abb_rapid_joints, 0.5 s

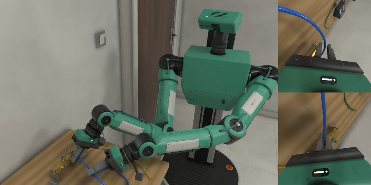R joints 51 -11 31 91 -37 -89 -97, 735 -449 66, 50 -37 -78, 67 -40 62, 9. L joints 74 -18 -67 39 -129 25 111, 798 -327 100, 61 -71 -35, 39 -11 91, 18. Torso joints 496. Camera 1265 35 721, -82 -33 -47, -37 93 0
T_ROB_R: MoveAbsJ [50.6,-10.8,31.1,91.0,-36.8,-88.7,-97.0], vmax, fine, tool0;
T_ROB_R: g_MoveTo 8.8;
T_ROB_L: MoveAbsJ [73.6,-18.1,-67.3,39.4,-129.4,25.0,111.3], vmax, fine, tool0;
T_ROB_L: g_MoveTo 18.2;
Set_torso [496.0];

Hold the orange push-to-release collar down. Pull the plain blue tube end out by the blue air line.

T_ROB_R: MoveAbsJ [50.3,-10.1,31.8,90.6,-35.9,-88.1,-97.4], vmax, fine, tool0;
T_ROB_R: g_MoveTo 9.4;
T_ROB_L: MoveAbsJ [73.8,-18.5,-67.3,38.5,-128.2,24.8,110.1], vmax, fine, tool0;
T_ROB_L: g_MoveTo 0.0;
